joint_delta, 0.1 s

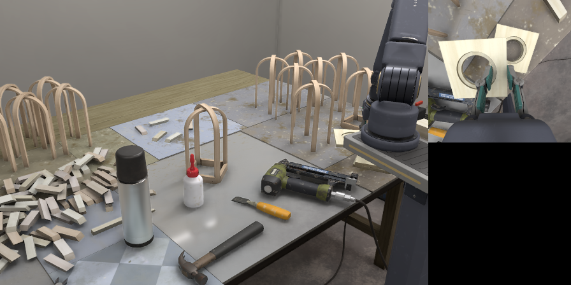R joints 52 43 11 132 26 -13 146, 380 -239 117, 23 -19 -96, -62 -79 1, 29. Camera -546 820 736, 80 -42 -44, -47 -88 -1

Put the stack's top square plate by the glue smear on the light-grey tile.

R414479498526495499530472
